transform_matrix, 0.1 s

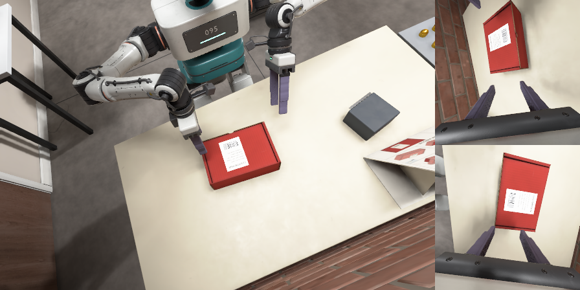R 495 -184 987, 12 -1 -99, 99 -9 12, 70. L 489 97 989, 55 -23 -81, -82 7 -57, 70. Base. Camera 856 -135 1673, -43 0 -91, 35 92 -17
right matrix: 0.090 0.988 0.122 0.495 0.996 -0.090 -0.007 -0.184 0.004 0.122 -0.993 0.987; gripper: 0.070
left matrix: -0.190 -0.816 0.546 0.489 -0.971 0.074 -0.228 0.097 0.146 -0.573 -0.806 0.989; gripper: 0.070
base: 0.000 0.000 0.000

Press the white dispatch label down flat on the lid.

right matrix: 0.090 0.982 0.168 0.479 0.996 -0.089 -0.011 -0.222 0.004 0.169 -0.986 1.005
left matrix: -0.190 -0.816 0.546 0.489 -0.971 0.074 -0.226 0.097 0.144 -0.573 -0.807 0.989
